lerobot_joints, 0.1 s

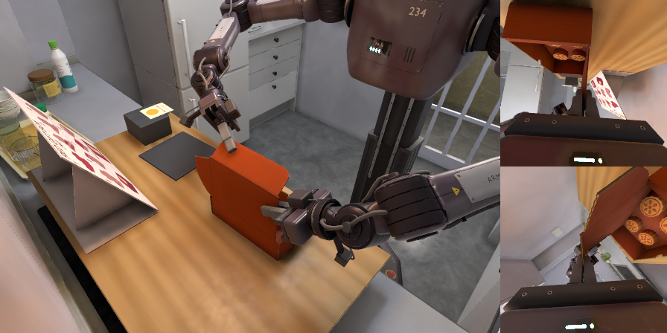R joints 62 65 -76 102 -17 24 5, 575 -113 304, 40 87 -29, -55 -3 -84, 2. L joints 62 31 -60 65 -63 27 30, 601 24 234, 3 -88 -48, 100 3 1, 6. Torso joints 864. Camera 938 313 711, -54 -55 -64, -71 70 -1
{"right_j1.pos": 62.1, "right_j2.pos": 65.4, "right_j3.pos": -75.6, "right_j4.pos": 102.3, "right_j5.pos": -17.0, "right_j6.pos": 24.1, "right_j7.pos": 5.3, "right_grip.pos": 2, "left_j1.pos": 61.9, "left_j2.pos": 31.3, "left_j3.pos": -60.0, "left_j4.pos": 65.4, "left_j5.pos": -62.5, "left_j6.pos": 27.0, "left_j7.pos": 29.6, "left_grip.pos": 5, "t1.pos": 864.0}

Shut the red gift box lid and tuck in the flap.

{"right_j1.pos": 54.6, "right_j2.pos": 65.9, "right_j3.pos": -77.0, "right_j4.pos": 102.8, "right_j5.pos": -1.8, "right_j6.pos": 24.5, "right_j7.pos": -10.8, "right_grip.pos": 0, "left_j1.pos": 61.6, "left_j2.pos": 31.3, "left_j3.pos": -59.6, "left_j4.pos": 65.5, "left_j5.pos": -62.2, "left_j6.pos": 26.8, "left_j7.pos": 30.4, "left_grip.pos": 0, "t1.pos": 864.0}
